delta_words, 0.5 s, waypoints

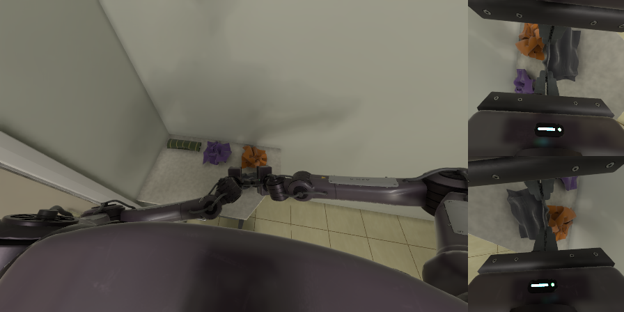R 99 648 312, -22 77 60, -4 -62 78, 3. L 25 648 309, 20 76 62, 4 62 -78, 3. Base. Head 9 57. Camera 1563, 0 84 54, 100 0 0

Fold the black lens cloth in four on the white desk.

R left 1 down 29 away 24 tipaway 7 tipleft 1 close 1 L left 2 down 30 away 24 tipaway 6 close 3
